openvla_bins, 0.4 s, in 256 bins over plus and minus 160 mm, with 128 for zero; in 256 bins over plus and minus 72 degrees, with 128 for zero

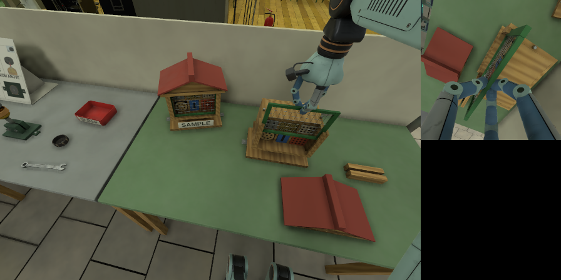R 266 -95 495, 0 65 76, 20 -74 64, 2, tips 0 -14 146, 5 4 146, -5 4 145. Base. Camera 600, 0 -62 -79

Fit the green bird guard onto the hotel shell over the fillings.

128 157 165 127 128 128 28 128 128 128 128 128 128 128 128 128 128 128 128
